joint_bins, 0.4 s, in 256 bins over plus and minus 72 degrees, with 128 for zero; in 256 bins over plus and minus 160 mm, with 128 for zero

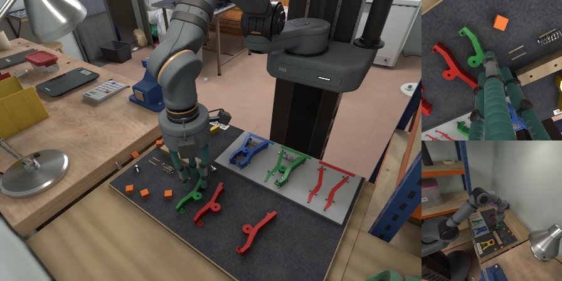R joints 35 -42 46 86 -15 56 -21, 610 -39 51, -1 0 -100, 22 -97 -1, 32. Torso joints 765. Base. Camera 902 260 529, -59 -48 -65, -59 81 -7

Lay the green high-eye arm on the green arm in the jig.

128 128 129 128 129 126 128 63 128 128 128 128
